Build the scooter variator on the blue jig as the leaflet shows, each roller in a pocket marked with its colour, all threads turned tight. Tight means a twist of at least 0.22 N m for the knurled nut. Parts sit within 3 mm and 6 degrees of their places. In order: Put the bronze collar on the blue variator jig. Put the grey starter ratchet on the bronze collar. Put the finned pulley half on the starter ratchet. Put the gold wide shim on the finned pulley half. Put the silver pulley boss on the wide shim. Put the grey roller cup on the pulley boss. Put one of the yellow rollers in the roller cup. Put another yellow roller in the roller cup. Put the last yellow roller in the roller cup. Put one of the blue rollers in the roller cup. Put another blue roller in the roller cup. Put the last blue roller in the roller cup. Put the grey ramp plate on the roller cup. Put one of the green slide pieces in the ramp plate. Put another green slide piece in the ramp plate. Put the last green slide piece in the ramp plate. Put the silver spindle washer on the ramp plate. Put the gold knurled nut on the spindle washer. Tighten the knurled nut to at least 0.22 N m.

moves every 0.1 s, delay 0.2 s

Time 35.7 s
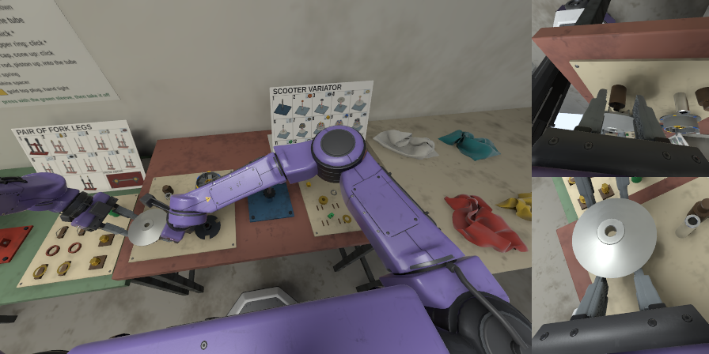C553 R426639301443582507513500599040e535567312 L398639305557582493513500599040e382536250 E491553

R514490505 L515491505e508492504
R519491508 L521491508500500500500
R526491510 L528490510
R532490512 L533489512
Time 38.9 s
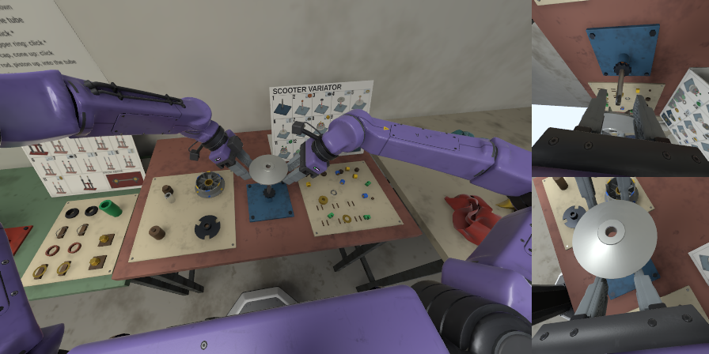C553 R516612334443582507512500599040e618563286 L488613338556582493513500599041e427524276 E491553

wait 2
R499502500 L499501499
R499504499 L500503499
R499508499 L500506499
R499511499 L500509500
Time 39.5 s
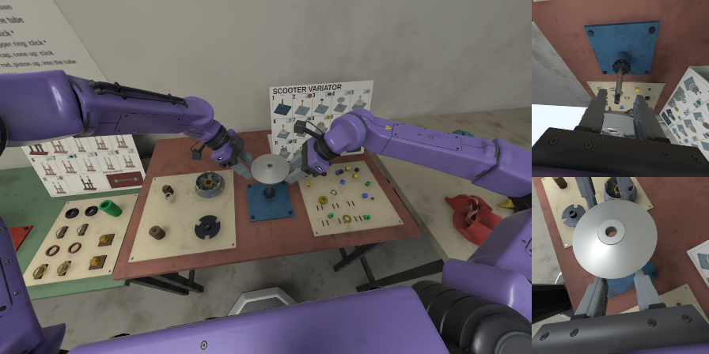C553 R517612335443582507512500599040e619563286 L489612339557582493513500599040e428525277 E491553

R499514500 L499511500
R499515500 L499513500
R499514500 L499511500
R499510499 L499510500
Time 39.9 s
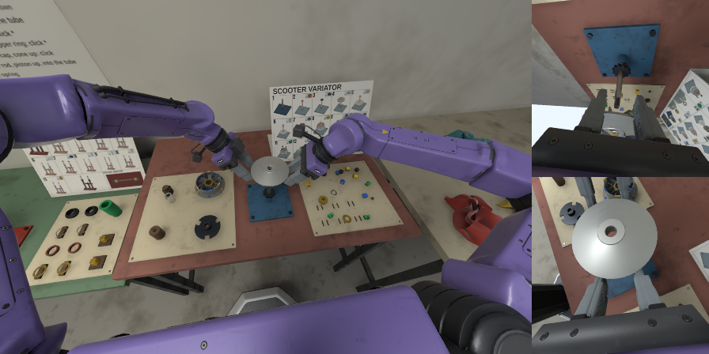C553 R516616335443582507513500599040e619564286 L489615339557582493513500599041e428526278 E491553

R499506499
hold
hold
hold
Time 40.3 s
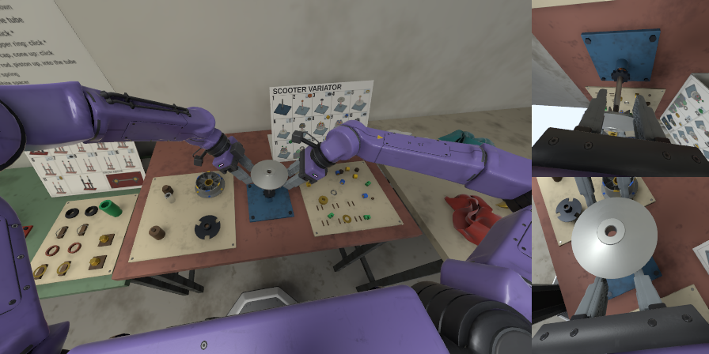C553 R516620335443582507513500599040e618565287 L489619339557582493513500599040e427528279 E491553

R501501500 L501501499
R501503500 L501503499
R501505500 L501505499
R500507500 L501507500
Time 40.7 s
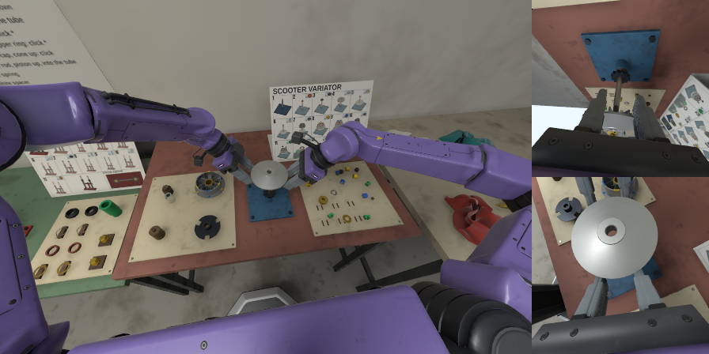C553 R516620335443582507512500599040e618565287 L489619339557582493513500599040e427528279 E491553

R500509500 L500509500
R500511500 L500511500
R500514499 L500514500
R500517499 L500517500
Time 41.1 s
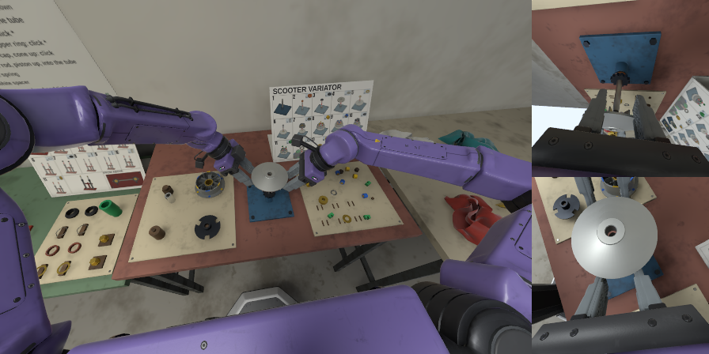C553 R516623335443582507512500599040e618566287 L489622339557582493513500599040e427529280 E491553

R500521499 L500521500
R500523500 L500524499
R500525500 L500525499e503512509
R499525500 L500525499
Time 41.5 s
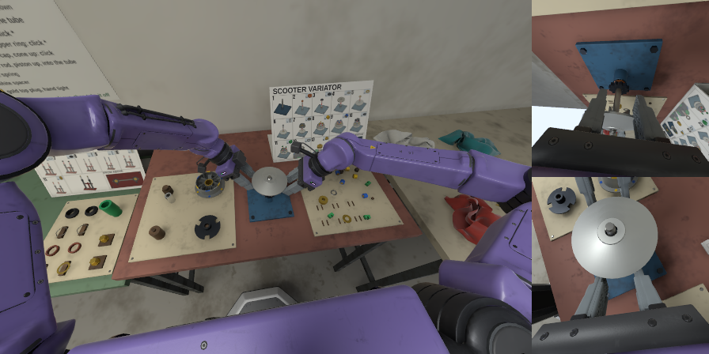C553 R517629335443582507512500599040e618567288 L489628339557582493513500599040e427532283 E491553

R500525500 L500525500
R500524500 L500524500
R500522500 L500523500
R500518499 L500519500
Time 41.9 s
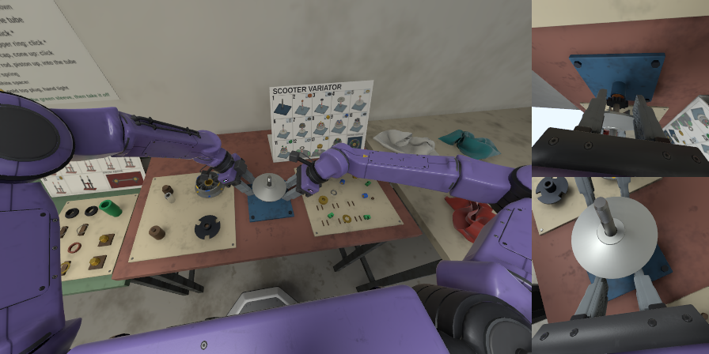C553 R516638335443582507512500599040e617570289 L489637339557582493513500599041e428536286 E491553

R500514499 L500514499
R500510499 L500510499
hold
hold
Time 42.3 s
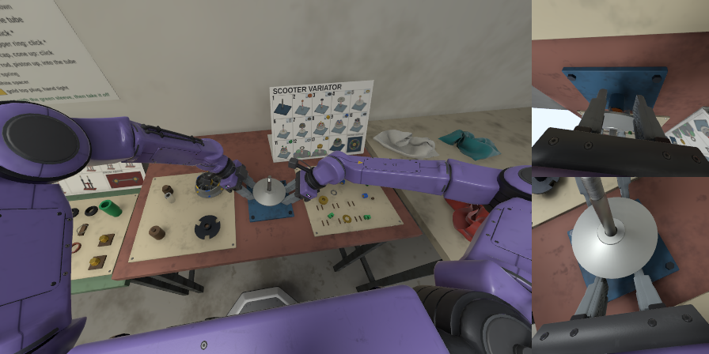C553 R516645335443582507512500599040e616571290 L489644339557582493513500599040e428541289 E491553

hold
R503497500 L497497500
R507492499 L494492501
R514483498 L487484502
R521477496500499499500 L482477502
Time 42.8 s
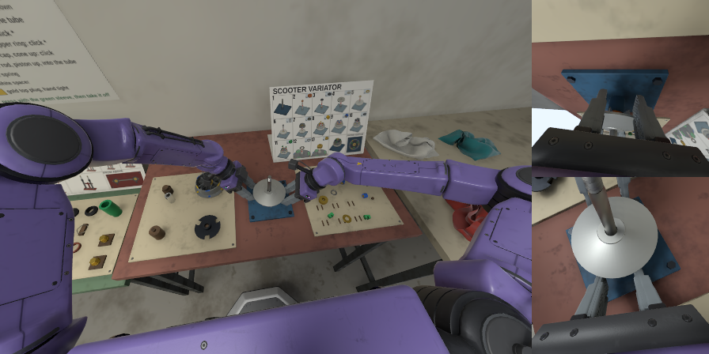C553 R517645335443582507512500599040e616572291 L488644339557582493513500599040e428542289 E491553

R533479491500493495500 L481476502
R544488485499485489504 L482479501500502501500
R555499479499477482500 L475488498500509504500
R561506477501472478500 L464494496501518508500e500494496
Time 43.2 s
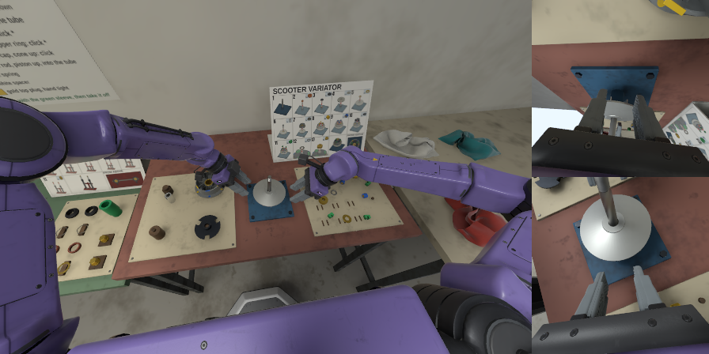C553 R525638333446584505509499600040e621571284 L483637340557582493512500599040e425538286 E491553

R565509476503470476500 L449500494503526512500e500496498
R566510477505469476500 L440501494505532513500e499496498
R563509478506470477500 L434501494507535514500
R557508481507473479500 L433501494508536514500
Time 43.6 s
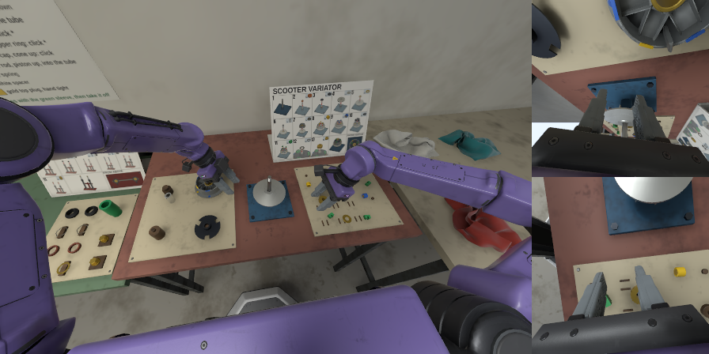C553 R546640325468595494476498597044e625571276 L469635338546587484534500594040e423535284 E491553

R547506485507477483500 L433501495509535514500
R538505488506482486500 L433502496510535513500
R527503491505487490500 L433501497512535511500
R518502495503492493500 L434501497512535509500
